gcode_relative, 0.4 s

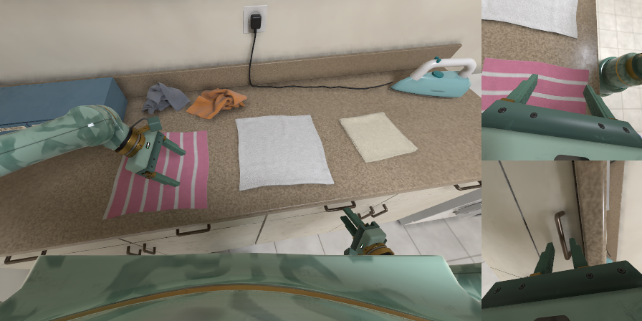R 284 -348 831, 89 16 -42, 41 7 91, 30. L 373 177 997, 0 -57 -82, -100 1 -1, 89. Base. Head 0 58. Camera 105 0 1462, 53 0 -85, 0 -100 0

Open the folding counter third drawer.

T1 G91 G1 X23.8 Y5.4 Z-11.6 A0.5 B-0.1 C-0.5 S30.0
